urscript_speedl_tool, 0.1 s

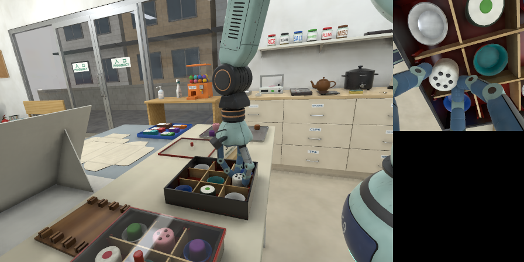R 88 271 505, 1 100 -1, -38 1 92, 24, tips 0 -47 147, 6 2 147, -6 2 147. Base. Camera 320, -2 27 96, 100 7 0

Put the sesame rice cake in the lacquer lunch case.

speedl(in_tool([-0.001, 0.001, 0.018, 0.00, 0.00, 0.00]), a=5)
rq_move(218)
set_thumb([0.000, 0.000, 0.000])
set_index([0.000, 0.000, 0.000])
set_middle([0.000, 0.000, 0.000])
set_base([0.000, 0.000, 0.00])
